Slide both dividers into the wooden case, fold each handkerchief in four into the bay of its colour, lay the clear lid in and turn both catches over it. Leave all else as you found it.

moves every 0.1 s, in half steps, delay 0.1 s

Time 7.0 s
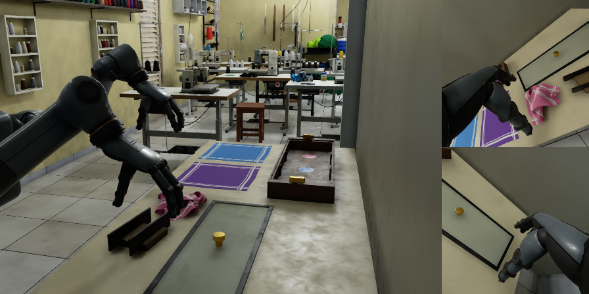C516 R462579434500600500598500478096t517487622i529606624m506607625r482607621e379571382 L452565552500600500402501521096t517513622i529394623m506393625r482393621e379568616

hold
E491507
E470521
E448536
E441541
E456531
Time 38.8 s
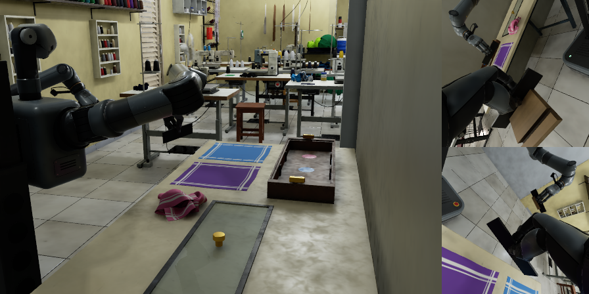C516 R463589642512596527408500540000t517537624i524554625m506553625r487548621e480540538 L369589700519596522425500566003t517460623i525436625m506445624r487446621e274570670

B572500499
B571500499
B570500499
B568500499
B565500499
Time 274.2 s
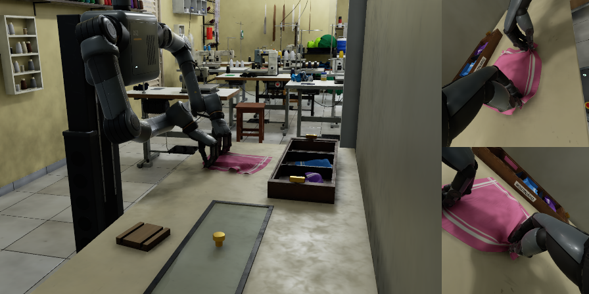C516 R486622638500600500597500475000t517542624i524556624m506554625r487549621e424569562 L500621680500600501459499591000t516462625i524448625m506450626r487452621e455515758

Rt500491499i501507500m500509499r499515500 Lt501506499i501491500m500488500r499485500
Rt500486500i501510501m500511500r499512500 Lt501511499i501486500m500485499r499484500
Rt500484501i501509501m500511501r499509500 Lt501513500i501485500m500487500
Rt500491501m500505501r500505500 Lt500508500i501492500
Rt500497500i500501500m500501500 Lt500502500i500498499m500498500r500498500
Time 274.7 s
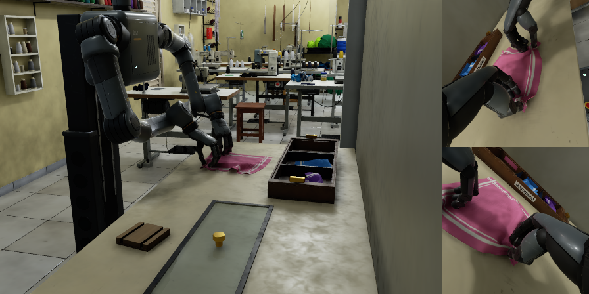C516 R486622638500600500597500475023t517527624i525566625m506567625r486565621e424569562 L500621680500600501459499591023t517473623i525433625m506434624r486435621e455515758

Li500501500
hold
hold
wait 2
R500484500 L500484500
R500454500 L500454500
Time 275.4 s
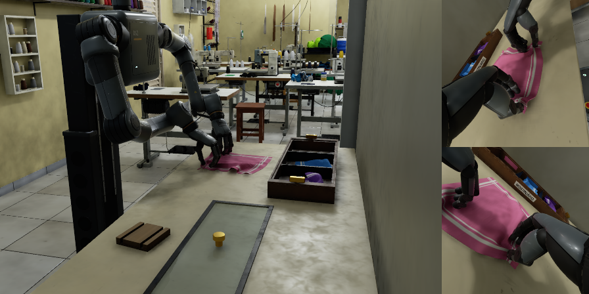C516 R486620638500600500597500475022t517527623i525566625m506566625r486566621e424569562 L500620680500600501459499591022t517472623i525434625m506434624r486434621e455514758

R503442497498502501500t500494500i501505500m500505500r499506500 L508442500500492500500t500506500i501495500m500495500r499494500
R509452495500504500500t500489500i501511500m500511500r499511500 L520452498498480501500t500511500i501489500m500489500r499489500
R515468494500506500500t500490500r499510500e513496502 L529468498498470501500r499490500
R519484492500506500500 L535486498500466500500t500507500
R521496492500506500500 L539498497500464500500t500503500
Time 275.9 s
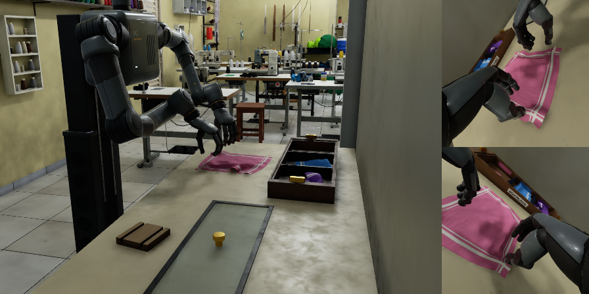C516 R489610637500600500596500472043t517517623i526577625m506577625r485577621e427568563 L506609679500600500442500581043t517483624i526423625m506423625r485423621e451511760

R521502492500508500500 L539502497500464500500m500499500
R521502492500508500500t500499500 L537502497502464499500
R521502492500506500500 L536502495501464498500
R519506492500506500500 L534506496499464498500
R519510492500506500500 L534508496500466500500
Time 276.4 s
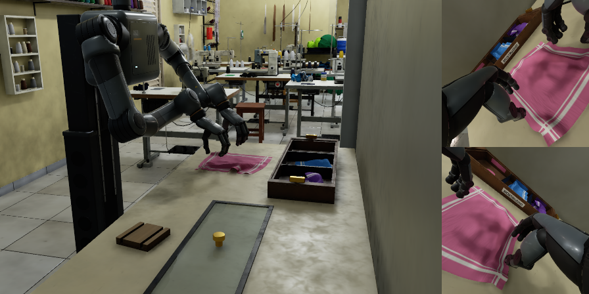C516 R495611635500600500594500465044t517516623i526577625m506577625r485577621e428568564 L517610679500600500415500553045t517484624i526423625m506423625r485423621e445527757

R517516493500506500500 L532516497500470500500e493556477
R515526494 L528526496499474498500e494554475
R511538497500504500500 L517538495499482498500
R504548499 L507548496500492500500
R498540501 L499542498
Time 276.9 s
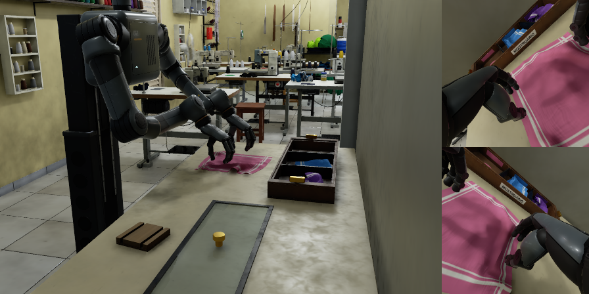C516 R498619633500600500592500462045t517516623i526577625m506577625r485577621e428568566 L522618678500600499407500538045t517484624i526423625m506423625r485423621e443540751

R498518501
R500504500
hold
L500500500
R505500494500496500500e507494489 L500500500502498499500
R511500486500490500500 L498500501502494499500
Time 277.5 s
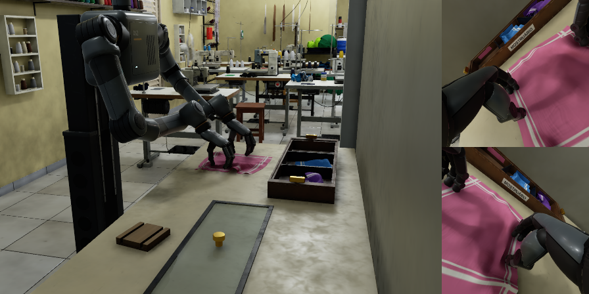C516 R498622633500600500593500462045t517516623i526577625m506577625r485577621e428568565 L522621678500600500407500538045t517484624i526423625m506423625r485423621e443542749

R512498486500490500500
L500500500500498500500
R502500499 L500500500
hold
hold
